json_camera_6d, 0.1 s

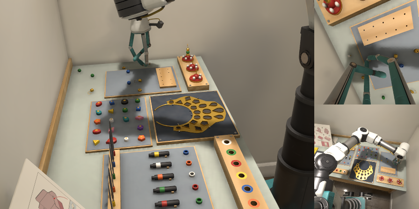R -50 -174 1455, 9 81 58, -69 47 -55, 36, tips 0 53 154, 9 5 200, -9 5 200. Base. Camera 658, -4 -85 -53
{"arm": {"position": [-0.050, -0.174, 1.455], "rotation": [0.721, 0.344, -0.602, -0.687, 0.472, -0.553], "gripper": 0.036, "thumb": [0.000, 0.053, 0.154], "index": [0.009, 0.005, 0.200], "middle": [-0.009, 0.005, 0.200]}, "base": [0.000, 0.000, 0.000]}

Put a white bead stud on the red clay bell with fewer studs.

{"arm": {"position": [-0.041, -0.152, 1.454], "rotation": [0.645, 0.375, -0.666, -0.756, 0.441, -0.484], "gripper": 0.021, "thumb": [0.000, 0.053, 0.154], "index": [0.002, 0.005, 0.198], "middle": [-0.003, 0.004, 0.198]}, "base": [0.000, 0.000, 0.000]}
